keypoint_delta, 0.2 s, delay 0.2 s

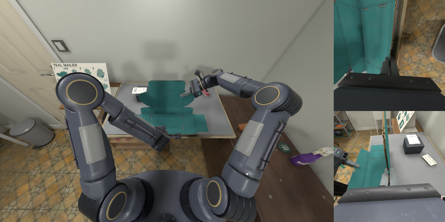R 95 480 531, -81 58 1, 0 -2 100, 2. L -30 624 329, 0 82 57, 0 57 -82, 4. Base. Head 0 50. Camera 1586, 0 77 64, 100 0 0

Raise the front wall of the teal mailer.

R499502511499498491499502482 L499471573500531384500551401 B500500500
